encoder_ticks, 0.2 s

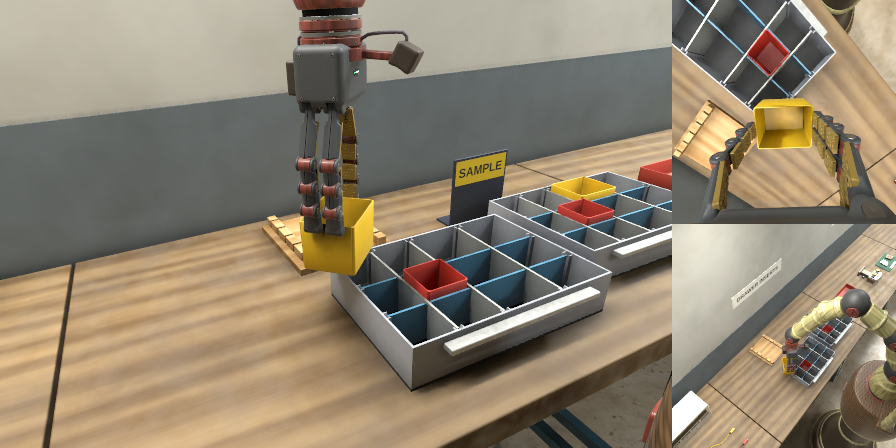R joints -5 21 30 100 1 28 -32, 547 47 162, 0 1 -100, -58 82 1, 83. Torso joints 402. Camera 143 322 369, 75 -50 -43, -57 -82 -5
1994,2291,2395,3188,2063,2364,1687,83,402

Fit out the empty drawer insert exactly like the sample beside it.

2037,2279,2401,3202,2053,2353,1760,77,402
